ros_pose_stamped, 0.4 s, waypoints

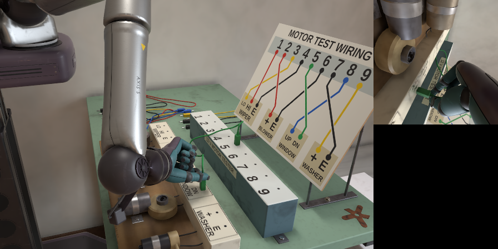R 374 -385 89, 87 -3 -49, 2 100 -2, 0, tips 12 39 124, 16 54 126, 7 44 64, -10 41 57, -21 41 52. Base. Camera 148 -930 489, 30 85 -43, 94 -33 0
pose: {position: {x: 0.3738, y: -0.3847, z: 0.0891}, orientation: {x: 0.003, y: 0.864, z: -0.015, w: 0.503}}
gripper: {position: 0.0000}
thumb: {thumb_x: 0.0120, thumb_y: 0.0392, thumb_z: 0.1237}
index: {index_x: 0.0160, index_y: 0.0543, index_z: 0.1262}
middle: {middle_x: 0.0067, middle_y: 0.0442, middle_z: 0.0636}
ring: {ring_x: -0.0097, ring_y: 0.0411, ring_z: 0.0569}
little: {little_x: -0.0215, little_y: 0.0408, little_z: 0.0517}
base: {forward: 0.0000, left: 0.0000, turn_left: 0.000}

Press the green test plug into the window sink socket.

pose: {position: {x: 0.3730, y: -0.3846, z: 0.0798}, orientation: {x: 0.003, y: 0.866, z: -0.016, w: 0.499}}
thumb: {thumb_x: 0.0171, thumb_y: 0.0559, thumb_z: 0.1178}
index: {index_x: 0.0201, index_y: 0.0342, index_z: 0.1182}
middle: {middle_x: 0.0067, middle_y: 0.0452, middle_z: 0.0626}
ring: {ring_x: -0.0102, ring_y: 0.0434, ring_z: 0.0557}
little: {little_x: -0.0213, little_y: 0.0414, little_z: 0.0514}
base: {forward: -0.0001, left: -0.0002, turn_left: 0.000}
